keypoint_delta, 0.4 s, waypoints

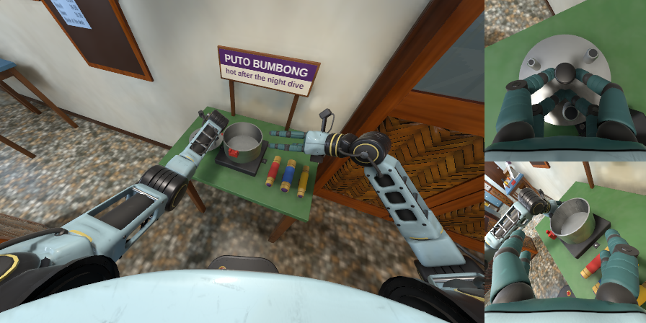R 140 389 358, -67 48 57, 74 50 45, 112, tips 19 -66 131, 19 66 131, -19 66 131, -19 -66 131. L -176 582 562, -38 81 45, 77 0 64, 23, tips 19 19 130, 19 -20 131, -19 -5 130, -19 5 130. Camera 628, 0 82 57, 100 0 0

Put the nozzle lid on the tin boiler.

R500500500t500500500i500500500m500500500r500500500 L500483500488500491511500510t500478491i500533483m500529481r500471481
